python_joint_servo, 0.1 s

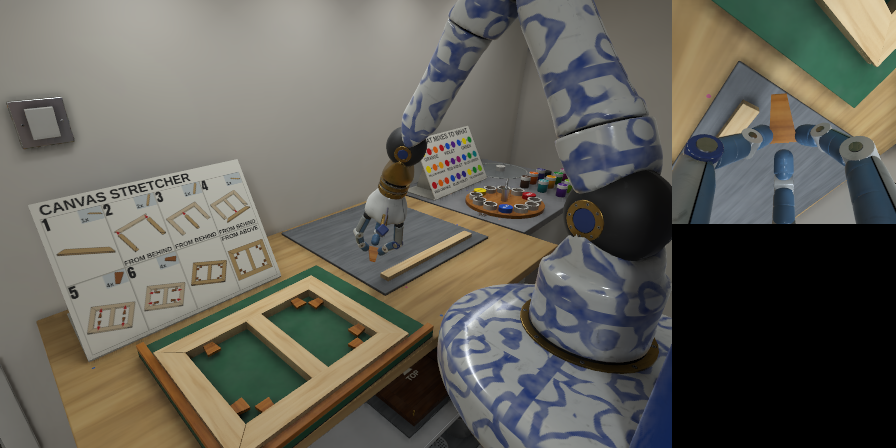R joints 22 28 17 126 -41 10 24, 501 -56 903, 33 -3 -95, 94 13 32, 19, tips 0 -20 146, 17 10 147, -12 6 145. Torso joints 571. Base. Camera -52 533 1325, 69 -59 -42, -66 -75 -2
arm.servo_j([0.390, 0.491, 0.290, 2.206, -0.723, 0.170, 0.412])
arm.gripper.move(0.019)
arm.move_thumb(0.000, -0.020, 0.146)
arm.move_index(0.017, 0.010, 0.147)
arm.move_middle(-0.012, 0.006, 0.145)
torso.move(0.571)
base.move(0.000, 0.000, 0.000)

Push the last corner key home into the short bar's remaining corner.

arm.servo_j([0.195, 0.477, 0.227, 2.224, -0.599, 0.147, 0.633])
arm.gripper.move(0.004)
arm.move_thumb(0.000, -0.016, 0.145)
arm.move_index(0.013, 0.005, 0.146)
arm.move_middle(-0.011, 0.006, 0.145)
